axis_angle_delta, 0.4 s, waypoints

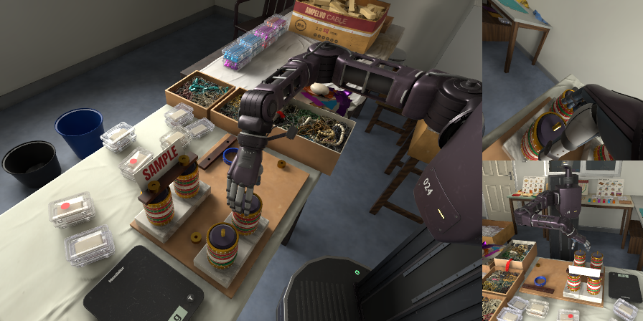R 461 -49 174, -13 5 -99, 29 96 2, 78, tips 13 -6 105, 18 85 106, 3 84 105, -11 85 102, -23 83 88. Base. Camera 497 326 693, -1 -68 -73, -99 -7 8

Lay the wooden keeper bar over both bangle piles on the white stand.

position: 0.8 -1.6 0.1; rotation: 0.01 0.02 -1.00 5.8; gripper: 5.5; thumb: -0.1 1.2 0.0; index: 0.0 -1.0 -0.1; middle: 0.0 -1.3 0.1; ring: 0.0 -1.2 0.0; little: 0.0 -1.4 0.3
base: 0.0 -0.1 0.0
